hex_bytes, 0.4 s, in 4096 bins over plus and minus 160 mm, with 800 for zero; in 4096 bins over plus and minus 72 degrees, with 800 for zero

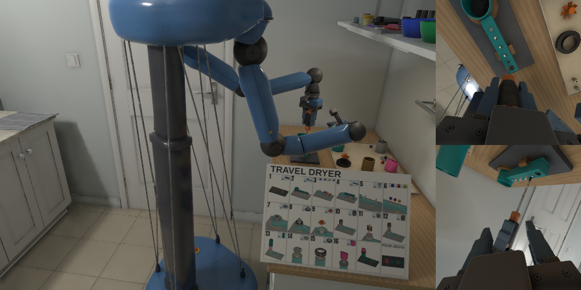R 483 526 1303, -19 34 92, -77 52 -36, 56. L 437 528 1406, 0 100 0, 67 0 -74, 31. Base. Camera 1547, 0 42 91, 100 0 0

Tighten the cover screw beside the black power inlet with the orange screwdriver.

80080080080080080066D7FE80A80280A806DAAFED800800800
